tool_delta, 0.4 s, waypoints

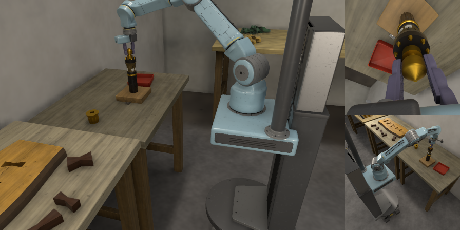R -220 385 1347, 0 100 0, -83 0 -56, 28. Base. Camera 1419, -1 49 87, 100 3 0

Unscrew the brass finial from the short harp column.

R500499500500500500512
